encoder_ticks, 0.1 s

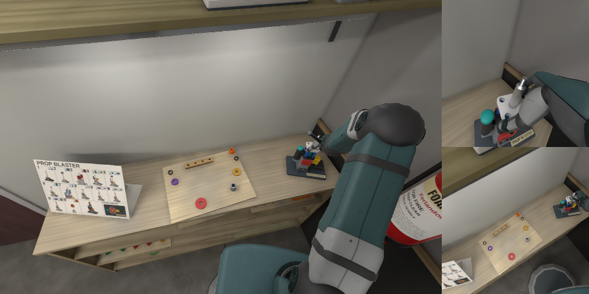R joints 16 48 101 -14 35, 682 -147 195, 29 28 -91, 72 -69 2, 46, tips 15 5 124, 16 87 126, 6 45 63. Torso joints 781. Base. Head 11 51. Camera 14 187 927, 61 12 -78, 19 -98 0
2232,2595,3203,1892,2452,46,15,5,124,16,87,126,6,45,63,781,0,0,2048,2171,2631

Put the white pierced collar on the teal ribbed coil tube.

2232,2602,3199,1889,2447,31,16,28,123,16,65,123,6,45,63,781,0,0,2048,2171,2631
